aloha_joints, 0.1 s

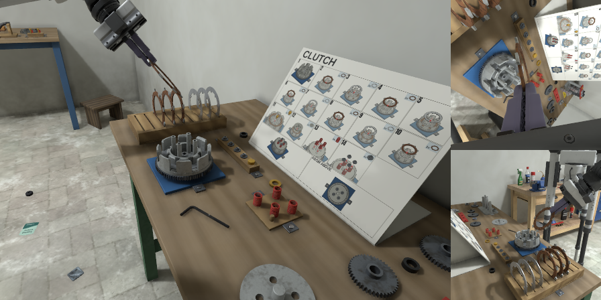R joints -69 90 76 118 -126 -67 -75, 657 -82 236, 1 -71 -70, 46 -62 64, 2. Torso joints 622. Base. Camera 71 -459 392, 83 25 -51, 31 -95 5
[-1.199, 1.572, 1.326, 2.058, -2.200, -1.171, -1.305, 0.02, 0.622, 0.000, 0.000, 0.000]

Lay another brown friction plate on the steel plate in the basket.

[-1.250, 1.433, 1.353, 2.159, -2.141, -1.078, -1.208, 0.00, 0.622, 0.000, 0.000, 0.000]
